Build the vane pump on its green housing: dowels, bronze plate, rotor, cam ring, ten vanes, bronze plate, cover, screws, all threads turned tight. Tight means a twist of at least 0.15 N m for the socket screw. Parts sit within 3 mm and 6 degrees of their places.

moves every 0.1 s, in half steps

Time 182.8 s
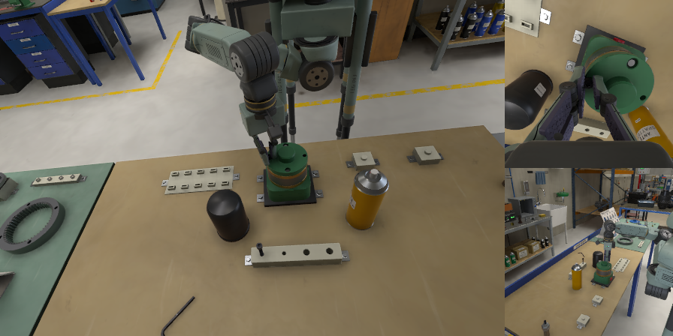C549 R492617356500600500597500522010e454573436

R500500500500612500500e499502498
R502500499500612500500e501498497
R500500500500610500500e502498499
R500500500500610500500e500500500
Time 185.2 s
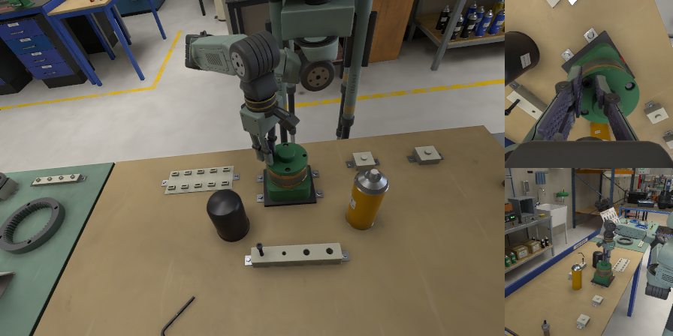C549 R492616357500600500554500584018e450583432

R498502501502398499500e500500500
R498500501500418500500e503490507
R500498500500450500500
R501498502500482500500e504488505
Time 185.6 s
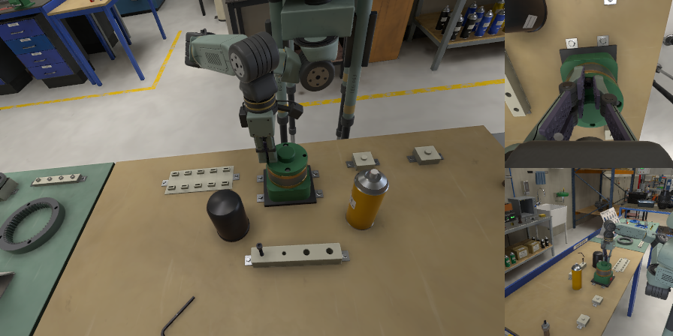C549 R492617356500600500508500600011e451581432

hold
R501498502500500500497
hold
hold
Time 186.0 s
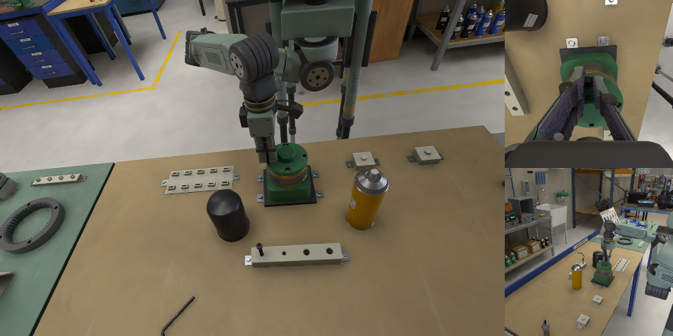C549 R492617356500600500508500600011e451581433

R501498502500532500500
R501498502500566500500
R501498502500592500500
R500498500500604500500e511474510
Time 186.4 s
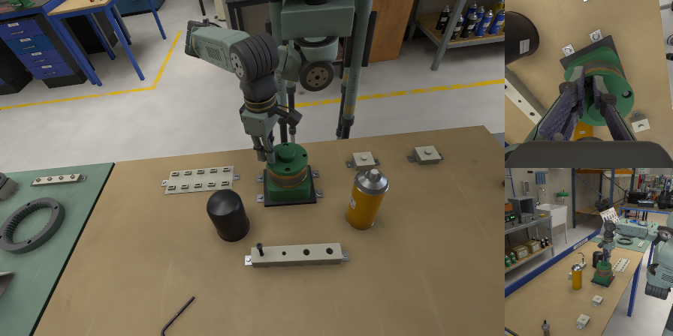C549 R492617356500600500553500585011e453576435

R500498500500612500500e507484506
R500498500500612500500e503494501
R500498500500610500500e502498499
R500498500500612500500e500500500
